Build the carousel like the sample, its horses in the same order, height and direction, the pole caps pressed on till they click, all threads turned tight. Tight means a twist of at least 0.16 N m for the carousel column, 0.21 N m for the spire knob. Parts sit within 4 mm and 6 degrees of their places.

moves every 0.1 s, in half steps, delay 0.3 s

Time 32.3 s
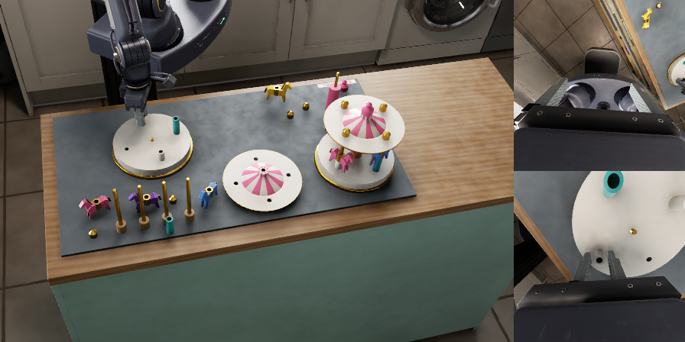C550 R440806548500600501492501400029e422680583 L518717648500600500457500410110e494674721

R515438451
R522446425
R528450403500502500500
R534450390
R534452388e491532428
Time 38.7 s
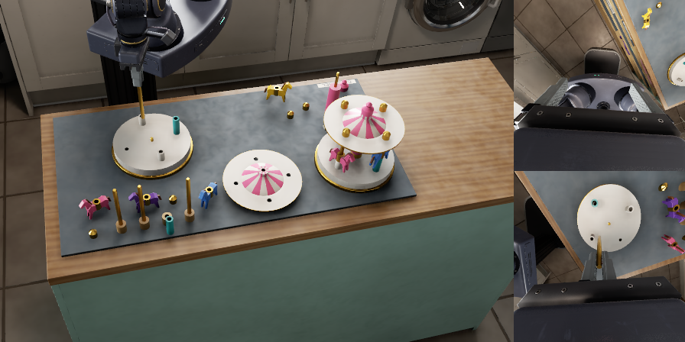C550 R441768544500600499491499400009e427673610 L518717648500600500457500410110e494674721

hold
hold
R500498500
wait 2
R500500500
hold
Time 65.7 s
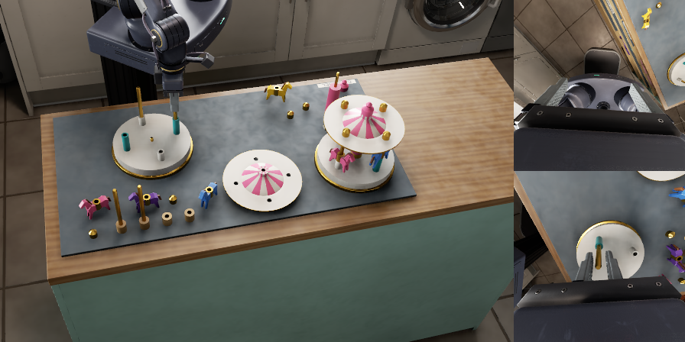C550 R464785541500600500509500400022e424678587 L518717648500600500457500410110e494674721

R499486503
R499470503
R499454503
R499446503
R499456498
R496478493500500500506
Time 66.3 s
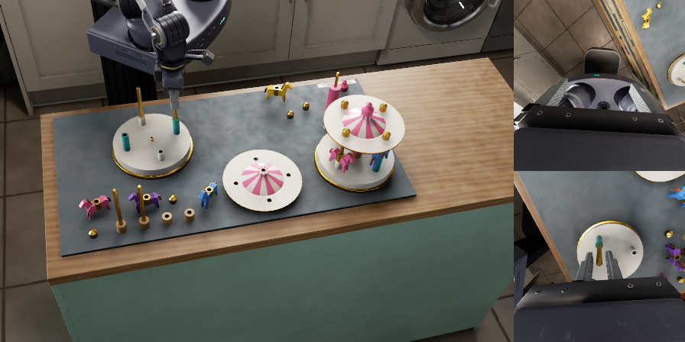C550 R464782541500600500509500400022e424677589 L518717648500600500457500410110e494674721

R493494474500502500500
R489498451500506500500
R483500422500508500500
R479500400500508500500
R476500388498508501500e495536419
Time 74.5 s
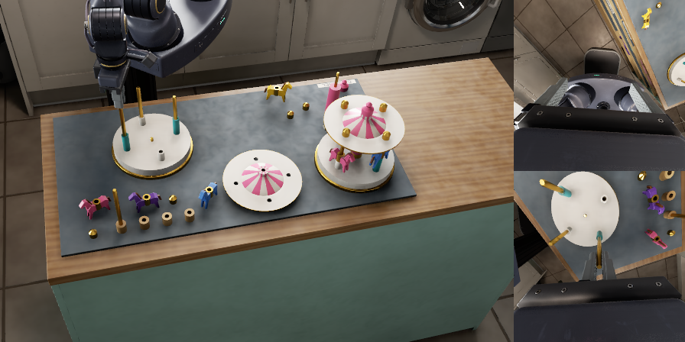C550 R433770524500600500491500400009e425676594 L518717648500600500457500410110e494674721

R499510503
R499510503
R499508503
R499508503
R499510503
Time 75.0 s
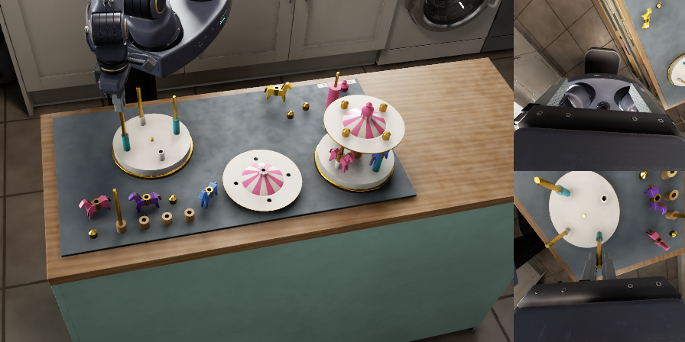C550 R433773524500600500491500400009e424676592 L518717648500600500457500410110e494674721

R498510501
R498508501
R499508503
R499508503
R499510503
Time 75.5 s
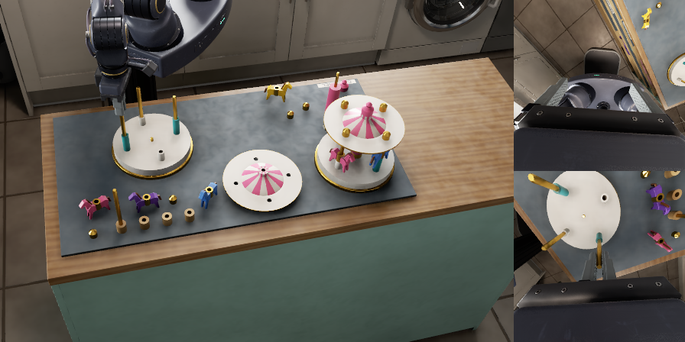C550 R433776524500600500491500400009e424677591 L518717648500600500457500410110e494674721

R499510503
R499508503
R499508503
R498508501
R498508501
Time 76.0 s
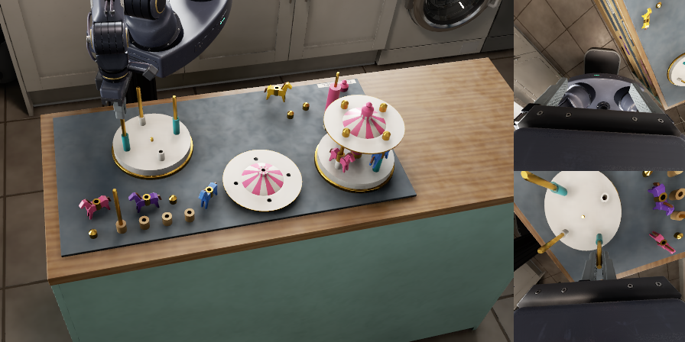C550 R433779524500600500491500400009e423677589 L518717648500600500457500410110e494674721

R499508503
R499506503
R499506503
R499508503
R499508503
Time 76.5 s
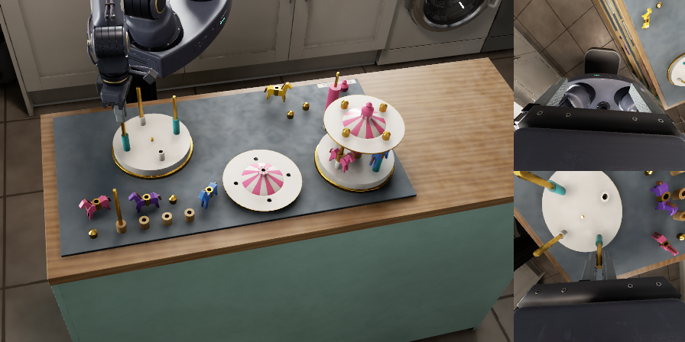C550 R433782524500600500491500400009e423678588 L518717648500600500457500410110e494674721

R499508503
R499508503
R498508501
hold
hold
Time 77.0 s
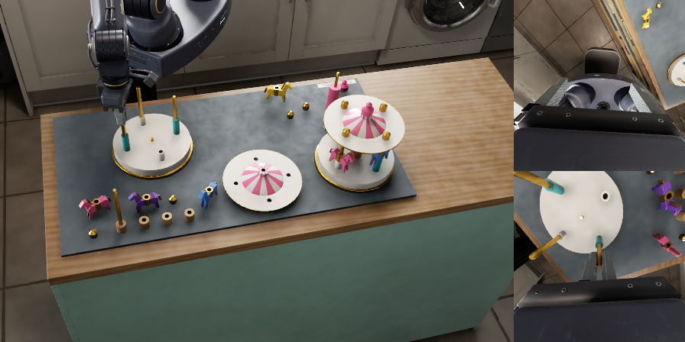C550 R433784524500600500491500400009e422678586 L518717648500600500457500410110e494674721

R499498503
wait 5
R499498503498500501513
hold
hold
hold
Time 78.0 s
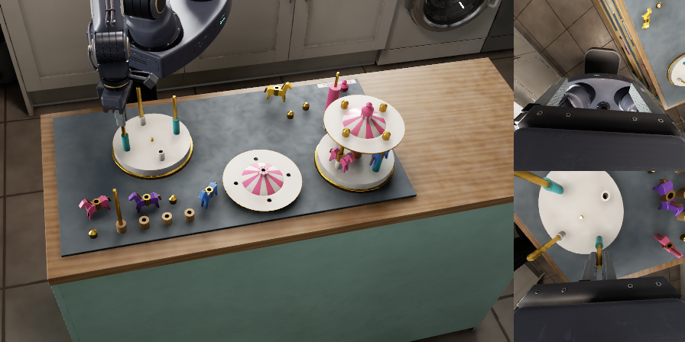C550 R433785524500600500491500400009e422679586 L518717648500600500457500410110e494674721

hold
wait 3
R499486503
R499470503
R498454501
R499448503
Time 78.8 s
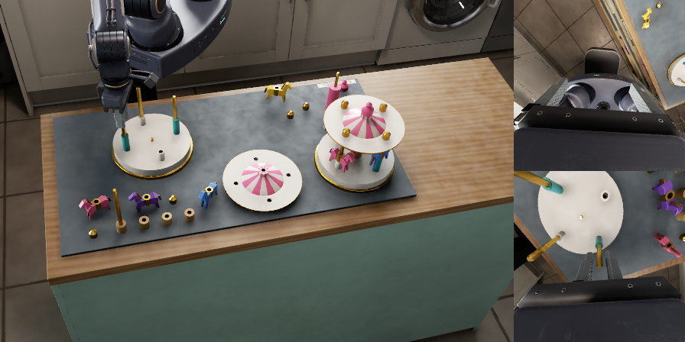C550 R433785524499600500491500400022e422679586 L518717648500600500457500410110e494674721

R500460500
R501478495500500500506
R502492476
R503498451
R504500422
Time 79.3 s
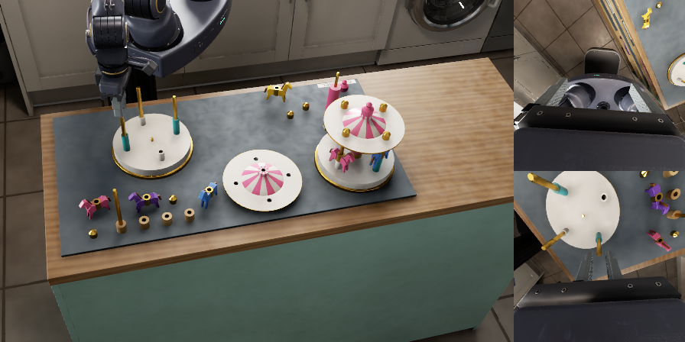C550 R433775524499600499491499400022e424676592 L518717648500600500457500410110e494674721

R506500403500502500500
R506500391
R506500386500502500500
R507500385
R507500385498502501500
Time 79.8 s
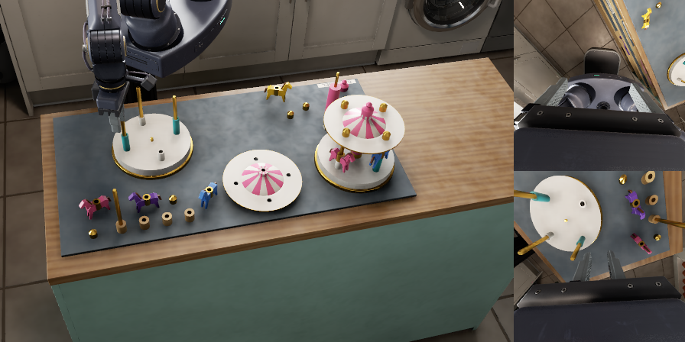C550 R434774508499600500491500400028e421683578 L518717648500600500457500410110e494674721

R506502398
R505504408497502499500
R503502435
R502500461
R500498484
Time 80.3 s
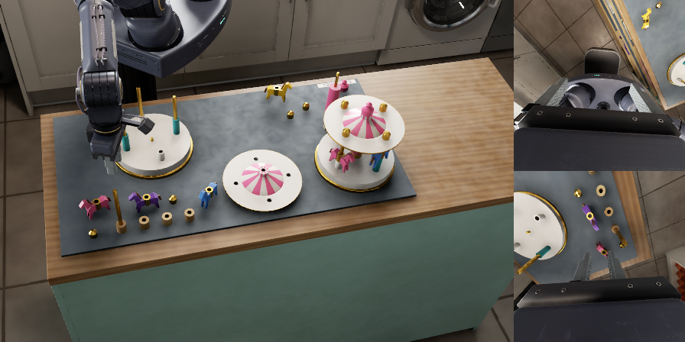C550 R436775476499600501489501401028e423703552 L518717648500600500457500410110e494674721

hold
hold
hold
R499510503
R499526503
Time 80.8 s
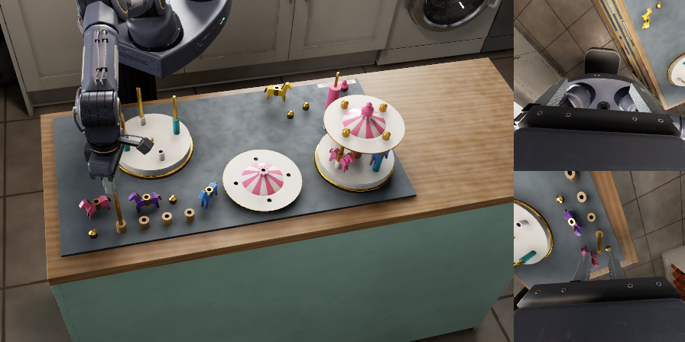C550 R436776466499600500489500401028e427713544 L518717648500600500457500410110e494674721

R499542503
R498544501
R499538503e490514495
R499526503
R499512503
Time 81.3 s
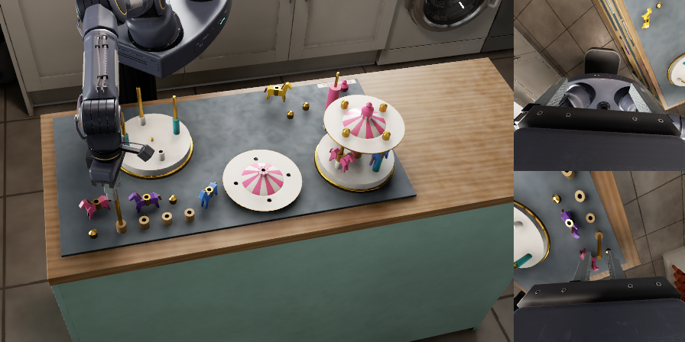C550 R436782466499600500488500401028e426714544 L518717648500600500457500410110e494674721

R499502503
hold
R498496504500500500472
hold
R499498503
hold
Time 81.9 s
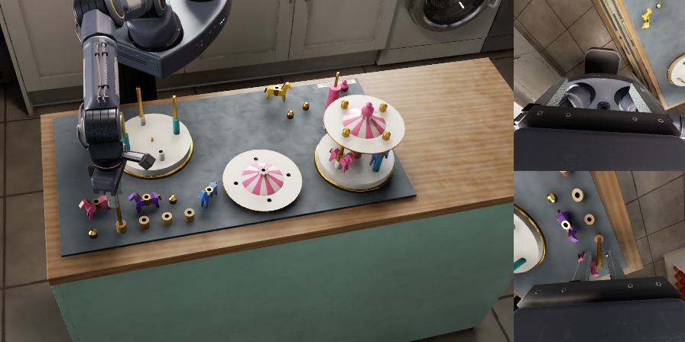C550 R436788466499600500489500401028e425716543 L518717648500600500457500410110e494675721

hold
hold
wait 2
R499480503
R499460503
R499440505
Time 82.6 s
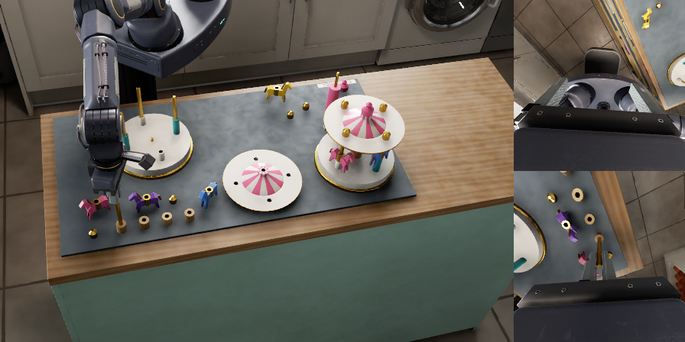C550 R436788466499600500489500401008e425716543 L518717648500600500457500410110e494675721

R497432514
R491438536
R488456561
R490466588
R498474604500498500500
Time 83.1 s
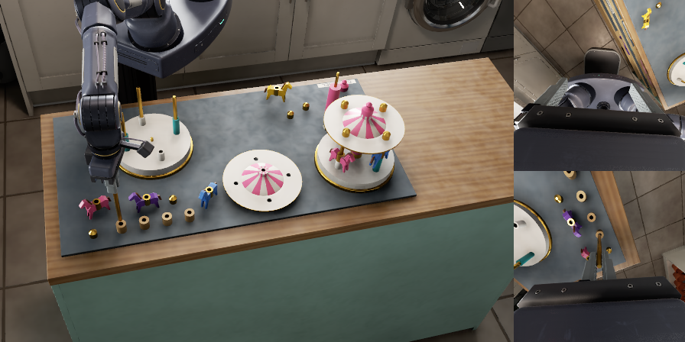C550 R436777467499600500488500401009e425713545 L518717648500600500457500410110e494675721

R512482612
R526490611
R544496602503498501500
R558498596
R566498581502498499500
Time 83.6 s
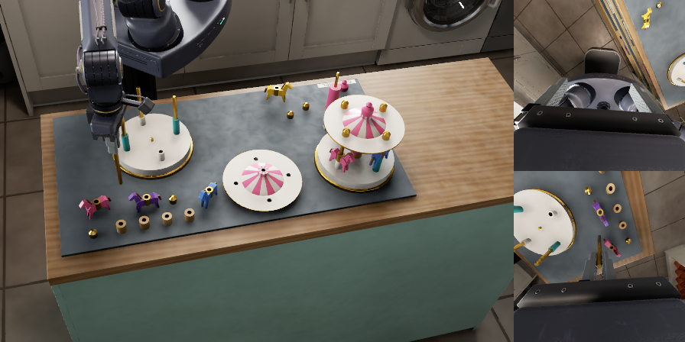C550 R436768490499600499489499401009e421691566 L518717648500600500457500410110e494675721

R567498567
R553498548
R537498529
R518498515500498500500
hold
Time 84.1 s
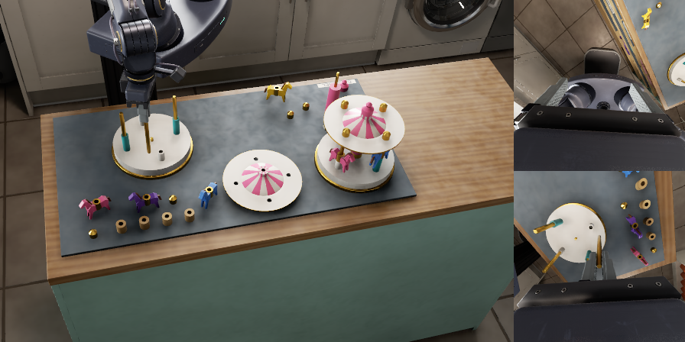C550 R451768513499600500491500400009e423681581 L518717648500600500457500410110e494674721

hold
hold
hold
hold
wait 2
R497500502
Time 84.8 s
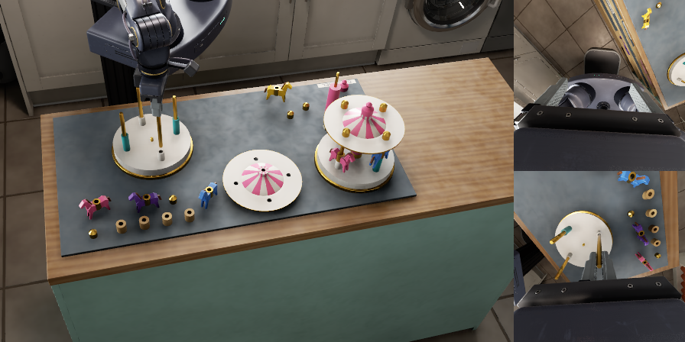C550 R456768517499600500492500400009e424680582 L518717648500600500457500410110e494674721

R497504502
R499506503
R499506503
R499506503
R499508503
R499508503
R499508503
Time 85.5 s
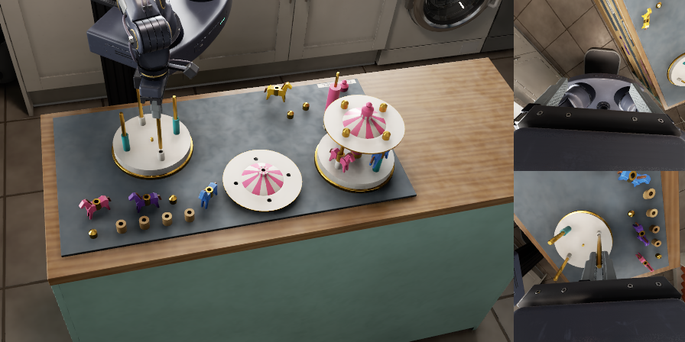C550 R456770517499600500492500400009e424681582 L518717648500600500457500410110e494674721

R499508503
R499508503
R499508503
R498508501
R499508503
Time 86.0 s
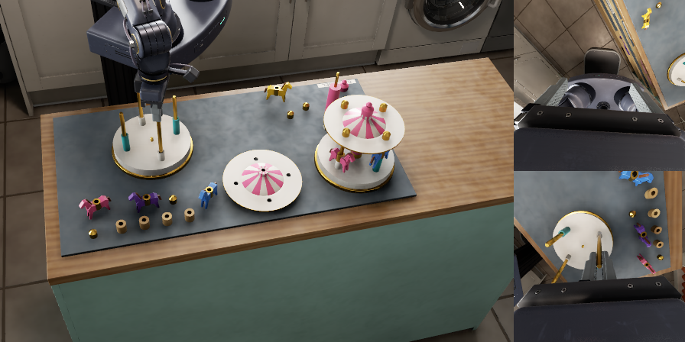C550 R456773517499600500492500400009e424681580 L518717648500600500457500410110e494674721

R498508504
R499508503
R499508503
R499508503
R499508503
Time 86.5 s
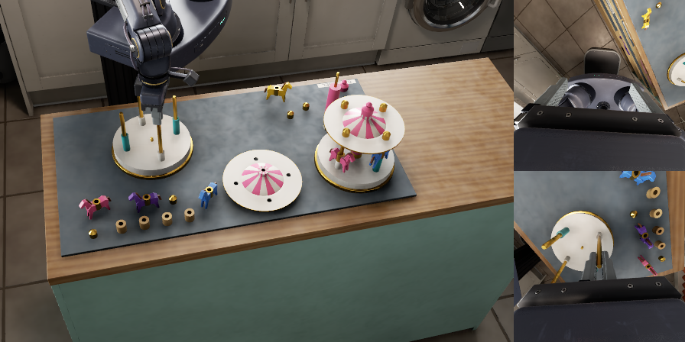C550 R456775517499600500492500400009e424682579 L518717648500600500457500410110e494674721

R499508503
R498506501
R498506501
R499508503
R499508503
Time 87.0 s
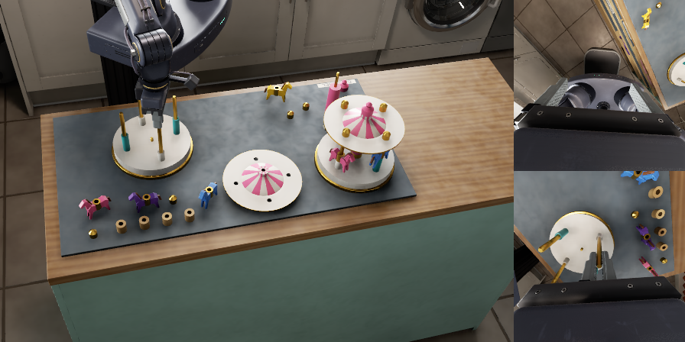C550 R456778517499600500492500400009e424682578 L518717648500600500457500410110e494674721

R498508504
R498508504
R499508503
R499508503
R499508503
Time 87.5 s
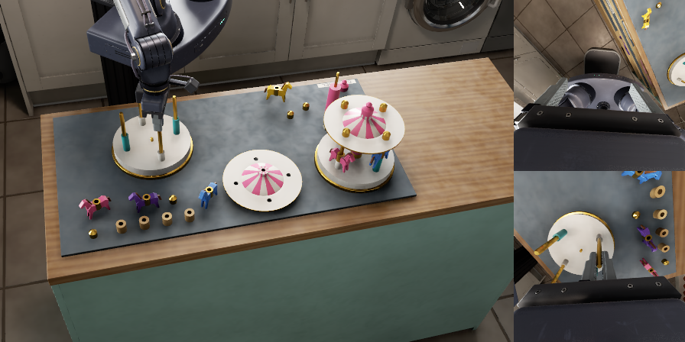C550 R456781517499600500492500400009e424683577 L518717648500600500457500410110e494674721

R499506503
R499506503
R498508501
R498508501
R499506503
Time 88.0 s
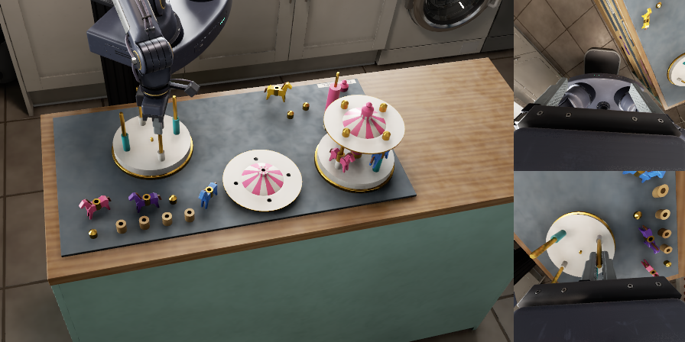C550 R456784517499600500492500400009e424684576 L518717648500600500457500410110e494675721

hold
hold
R499498503500500500513
hold
hold
hold
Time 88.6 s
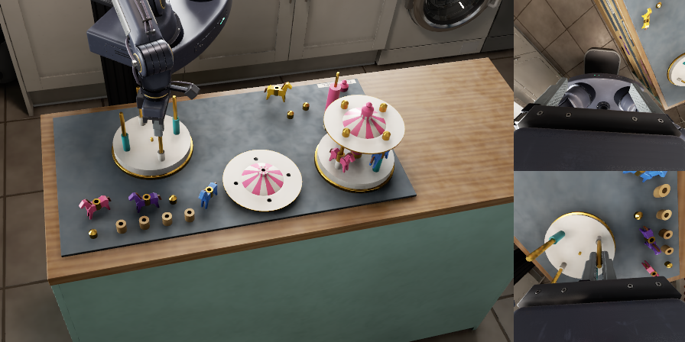C550 R456785517499600500492500400009e424684575 L518717648500600500457500410110e494674721

hold
hold
hold
hold
R499482503
R499466503
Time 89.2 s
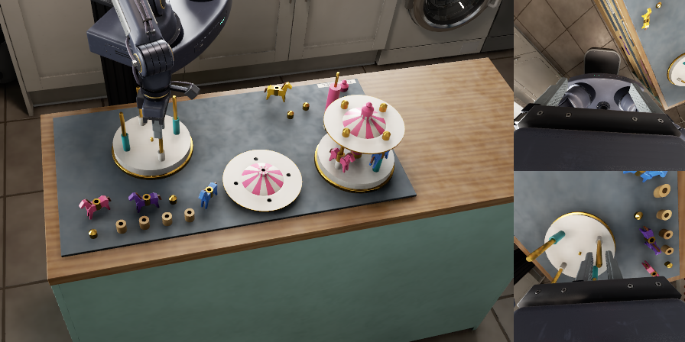C550 R456785517499600500492500400022e424684575 L518717648500600500457500410110e494675721

R499450503
R499444503500500500508
R501460506
R509482511
R528496527
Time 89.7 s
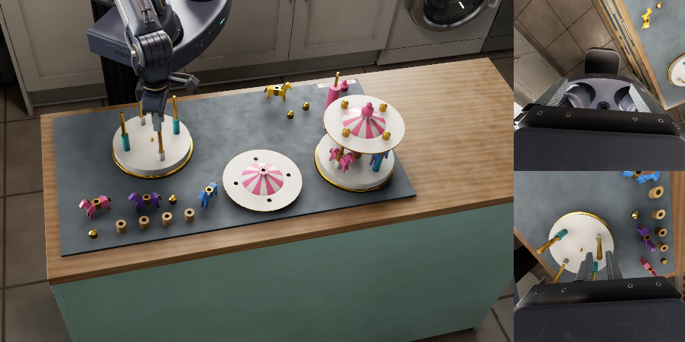C550 R456777517499600500492500400022e424682578 L518717648500600500457500410110e494674721

R549498542500502500500
R573496561
R588498575499502498500
R595504583
R597512581502502499500e510510475
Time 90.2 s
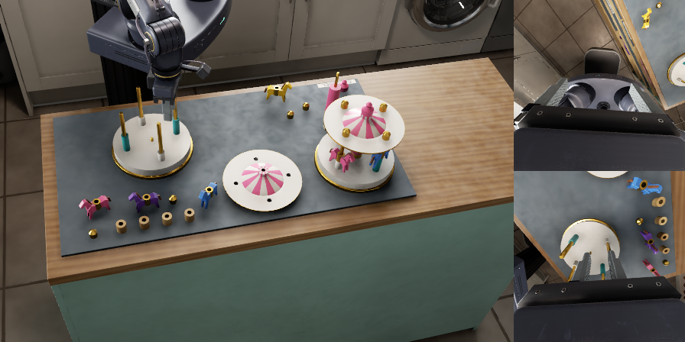C550 R464774524499600500491500400030e424681581 L518717648500600500457500410110e494674721

R596522580502502499500e519518458
R597530581500504500500
R597534581
R594538581
R595538583501502497500
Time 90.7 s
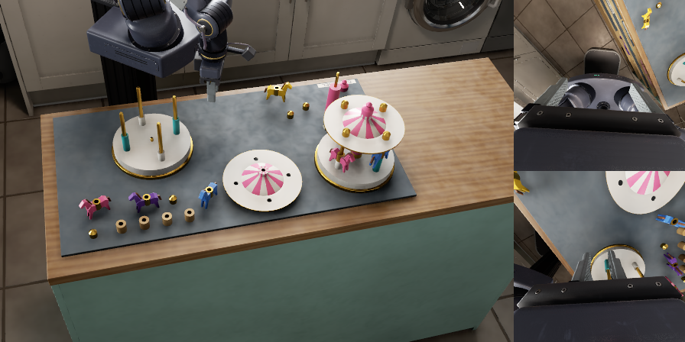C550 R491778545499600500489500401030e428682577 L518717648500600500457500410110e494674721

R596538580501504497500
R593538579
R594538581e601544481
R589534577502502499500e600544491
R577530565e586538503
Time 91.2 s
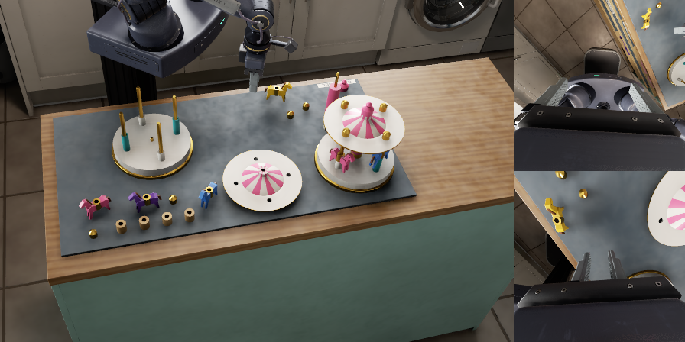C550 R517788567499600500487500401030e446691564 L519717648500600500457500410110e494674721

R556522550499502498500e565528507
R533512531
R513504513
hold
hold
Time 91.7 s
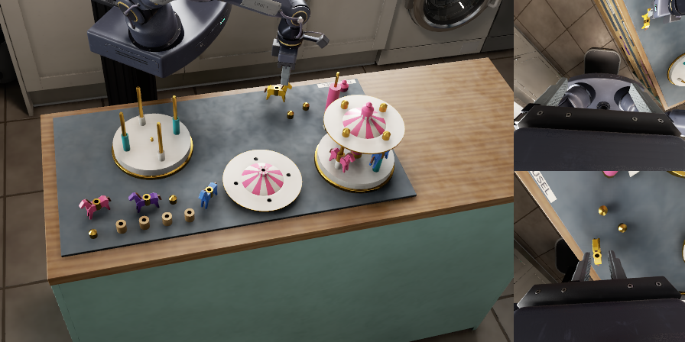C550 R538797584499600500485500401030e471701563 L519717648500600500457500410110e494674721

R498498501
R498500501
R500508500
R500518500
R498526501
R498530501
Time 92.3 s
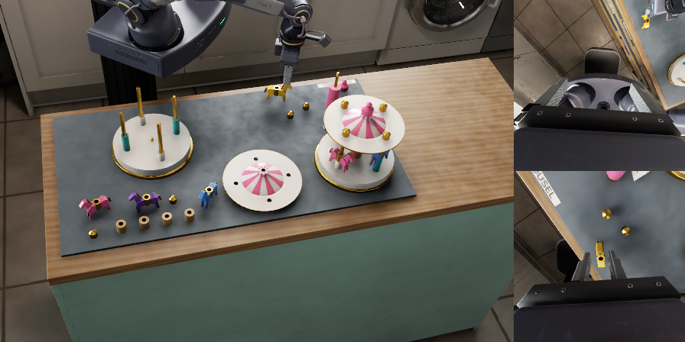C550 R539797585500600500485500401030e473702563 L519717648500600500457500410110e494674721

R498526501
R498518501
hold
hold
R498498501500500500470
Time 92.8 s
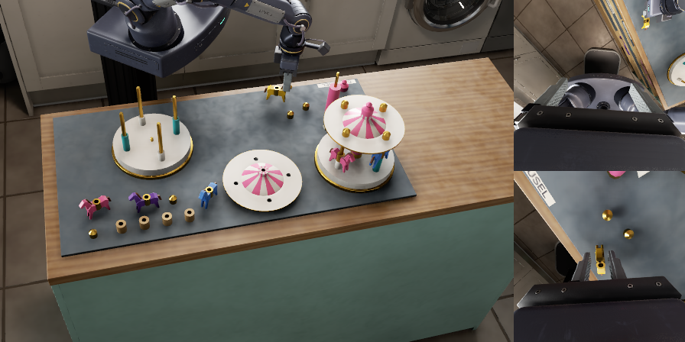C550 R539804585500600500485500401030e476705562 L519717648500600500457500410110e494674721

hold
hold
hold
hold
hold
hold
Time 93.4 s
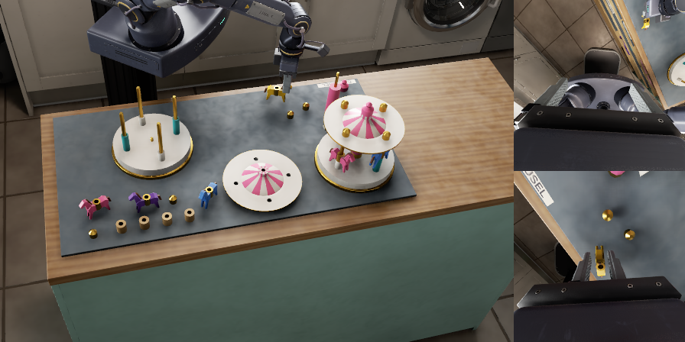C550 R539805584500600500485500401021e476705562 L519717648500600500457500410110e494674721

hold
R497482499500502500500
R492462498500506500500
R471450492500518500500
R450448484500532500500
R422442473500550500500
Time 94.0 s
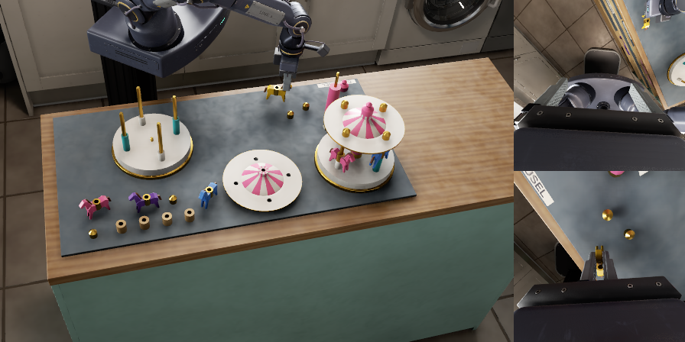C550 R539804584500600500485500401011e476705563 L519717648500600500457500410110e494674721

R401438464500566500500
R389436460500576500500
R385436458501578502500
R386438459501578502500
R383438459501578502500
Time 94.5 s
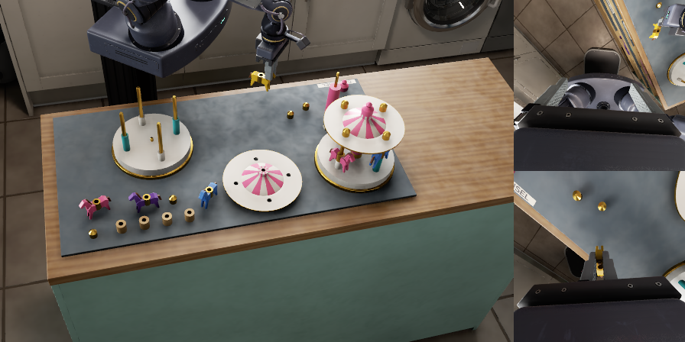C550 R523789578501600500450500413011e456691567 L519717648500600500457500410110e494674721

R382436457501580502500
R385438458499578503500
R386444459498578501500
R383452459500580500500
R382466457501580502500e475494586
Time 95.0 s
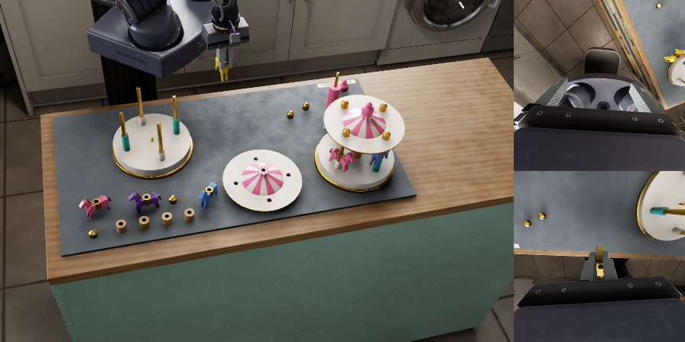C550 R492772567501600500404501471011e425677588 L518717648500600500457500410110e494674721

R385480458501578502500e495494569
R387490457501576502500
R387496457499576503500
R397498462499570503500
R410498468498560501500
